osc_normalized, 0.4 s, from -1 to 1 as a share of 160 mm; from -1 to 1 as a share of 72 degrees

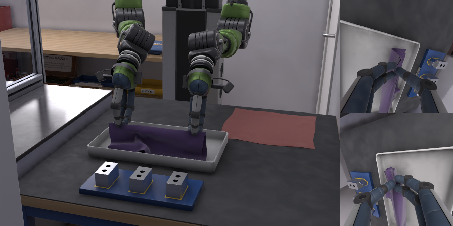R 701 4 75, 35 0 -94, -94 -1 -35, 0, tips 0 -11 144, 12 5 144, -12 1 145. L 701 203 75, 35 0 -94, 93 16 34, 0, tips 0 7 143, 12 -9 145, -12 -8 145. Base. Camera 1707 438 493, -90 -27 -34, -29 96 0

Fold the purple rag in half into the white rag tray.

[-0.187, -0.001, -0.177, 0.002, 0.038, 0.001, 1.00, 0.000, 0.000, 0.000, 0.000, 0.000, 0.000, 0.000, 0.000, 0.000, -0.185, 0.001, -0.178, 0.002, 0.038, -0.001, 1.00, 0.000, 0.000, 0.000, 0.000, 0.000, 0.000, 0.000, 0.000, 0.000, 0.000, 0.000, 0.000]
